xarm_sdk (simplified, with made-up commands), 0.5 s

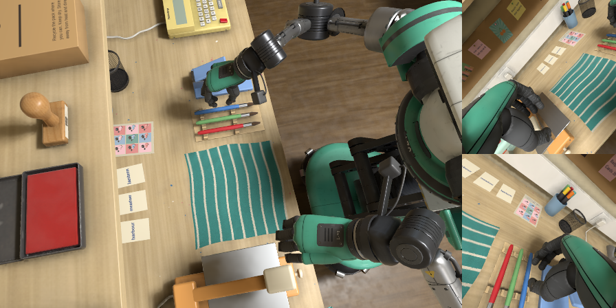R 568 -213 866, -1 0 -100, 98 -18 -1, 21, tips 15 29 124, 24 65 126, 6 65 125, -10 40 67, -22 39 60. L 465 170 1013, 0 0 -100, -96 26 0, 33, tips 15 -23 124, 21 -71 125, 4 -71 125, -12 -72 122, -27 -74 109. Base. Camera 613 224 1651, -5 -34 -94, -99 15 0
right.set_servo_cartesian([568.3, -213.1, 865.8, -179.6, -0.2, 79.6])
right.set_gripper_position(187)
right.move_thumb(15.2, 28.9, 124.5)
right.move_index(23.7, 65.3, 125.6)
right.move_middle(5.9, 64.7, 125.4)
right.move_ring(-9.9, 40.3, 66.6)
right.move_little(-21.6, 38.8, 59.9)
left.set_servo_cartesian([465.3, 169.7, 1013.0, -179.8, 0.0, -105.3])
left.set_gripper_position(296)
left.move_thumb(15.1, -22.9, 124.1)
left.move_index(20.9, -71.3, 125.3)
left.move_middle(4.1, -71.4, 125.2)
left.move_ring(-12.4, -71.8, 121.6)
left.move_little(-27.3, -73.6, 109.3)
base.move(0.0, 0.0, 0.0)

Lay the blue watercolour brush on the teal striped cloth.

right.set_servo_cartesian([553.7, -213.6, 849.5, -179.5, 0.0, 43.0])
right.move_thumb(15.2, 28.3, 124.6)
right.move_index(23.9, 64.8, 124.8)
right.move_middle(5.9, 64.8, 125.5)
right.move_ring(-9.9, 40.7, 65.7)
right.move_little(-21.4, 38.8, 60.0)
left.set_servo_cartesian([465.2, 169.8, 1013.0, -179.8, 0.0, -105.3])
left.move_thumb(15.2, -22.6, 124.1)
left.move_index(20.9, -71.5, 125.3)
left.move_middle(4.1, -71.5, 125.2)
left.move_ring(-12.4, -71.8, 121.7)
left.move_little(-27.3, -73.8, 109.3)
base.move(0.0, -0.1, 0.0)
